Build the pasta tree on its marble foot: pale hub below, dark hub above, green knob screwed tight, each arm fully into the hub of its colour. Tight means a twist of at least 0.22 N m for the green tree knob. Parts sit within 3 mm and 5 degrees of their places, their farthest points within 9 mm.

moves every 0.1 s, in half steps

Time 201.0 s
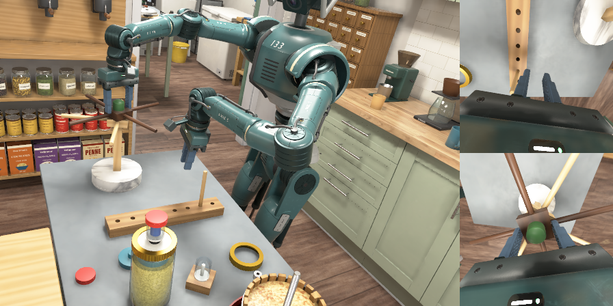C527 R430615519500600500434500425060e471554582 L487639491491599507462490592027e548586437

L528482472507492465500
L530476473509492466500
L533474476509494466500
L531484486507494467500
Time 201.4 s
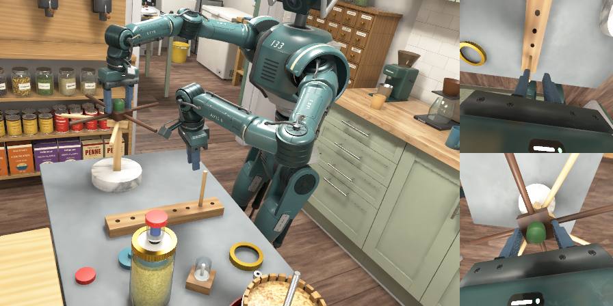C527 R430615519500600500434500425060e470554582 L493635486513598512456495589027e547584436

L525496494504494470500
L520514500501496482500
L516528504
L510522504
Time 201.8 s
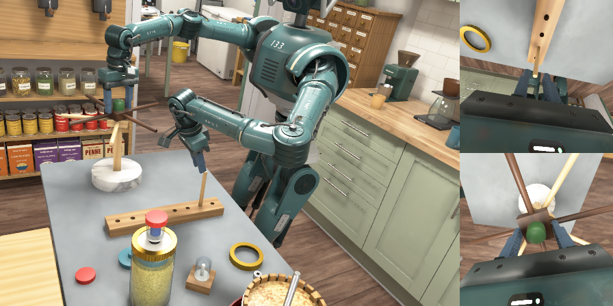C527 R430615519500600500434500425060e470554582 L498637485530594516452500588027e546585437

hold
L500500500500500500500
hold
L501502501
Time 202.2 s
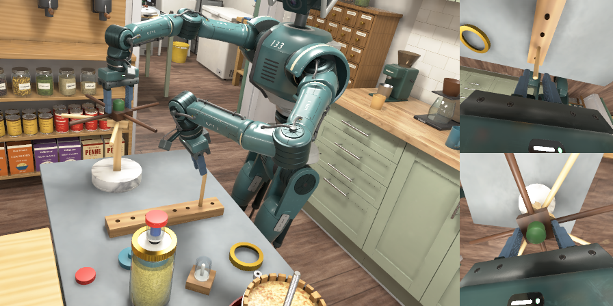C527 R430615519500600500434500425060e470554582 L498638485530594516452500588027e546586437

R500494500500498500500 L504516504
R500494500500494500500 L510532507
R503494500500492500500 L514540509
R503496500500492500500 L514542509
